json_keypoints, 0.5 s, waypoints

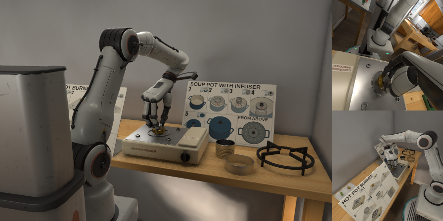R 501 -99 116, 0 0 -100, -83 56 0, 23, tips 14 44 176, 36 88 179, 8 88 177, -15 61 80, -32 60 72. Base. Camera -534 -368 451, 94 22 -25, 22 -97 0
{"arm": {"points": [500.7, -99.3, 236.0, 518.6, -110.7, 116.0, 483.2, -87.0, 116.0], "thumb": [14.2, 44.0, 176.3], "index": [36.3, 88.3, 178.8], "middle": [8.2, 87.5, 176.5], "ring": [-14.6, 60.9, 79.6], "little": [-31.6, 59.6, 72.5]}, "base": [0.0, 0.0, 0.000]}

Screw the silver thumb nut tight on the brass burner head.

{"arm": {"points": [499.6, -101.1, 254.1, 526.7, -118.0, 134.2, 474.4, -82.5, 134.1], "thumb": [19.2, 31.9, 175.9], "index": [34.2, 100.8, 177.8], "middle": [9.3, 100.9, 177.3], "ring": [-13.6, 56.9, 84.6], "little": [-30.6, 56.6, 76.5]}, "base": [-0.1, 0.0, 0.000]}
